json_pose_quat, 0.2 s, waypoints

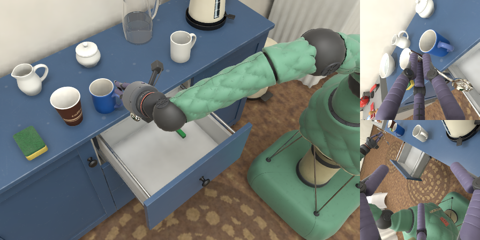R 461 -40 578, 25 81 -53, 85 -45 -28, 102. L 464 770 415, 90 0 -44, -20 -89 -40, 10. Camera -70 1036 1075, 43 -40 -81, -65 -76 4
{"right": {"position": [0.461, -0.040, 0.578], "rotation": [0.349, -0.782, -0.392, -0.336], "gripper": 0.102}, "left": {"position": [0.464, 0.770, 0.415], "rotation": [0.122, -0.825, 0.198, -0.515], "gripper": 0.010}}

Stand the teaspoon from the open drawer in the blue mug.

{"right": {"position": [0.461, -0.041, 0.578]}, "left": {"position": [0.517, 0.772, 0.461], "rotation": [0.134, -0.775, 0.216, -0.578], "gripper": 0.000}}
